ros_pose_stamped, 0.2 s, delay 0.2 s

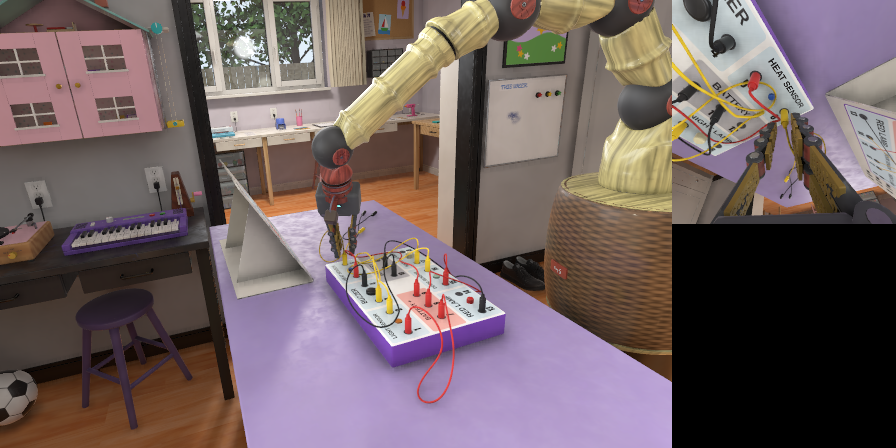R 707 -72 99, -8 -38 -92, 96 -27 2, 21. Base. Camera 799 846 490, -8 -94 -34, -99 10 -6
pose: {position: {x: 0.7074, y: -0.0723, z: 0.0987}, orientation: {x: 0.781, y: 0.592, z: -0.149, w: 0.129}}
gripper: {position: 0.0206}
base: {forward: 0.0000, left: 0.0000, turn_left: 0.000}

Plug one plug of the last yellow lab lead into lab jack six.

pose: {position: {x: 0.7099, y: -0.0628, z: 0.1539}, orientation: {x: 0.791, y: 0.600, z: -0.090, w: 0.081}}
gripper: {position: 0.0256}
base: {forward: 0.0000, left: 0.0001, turn_left: 0.000}
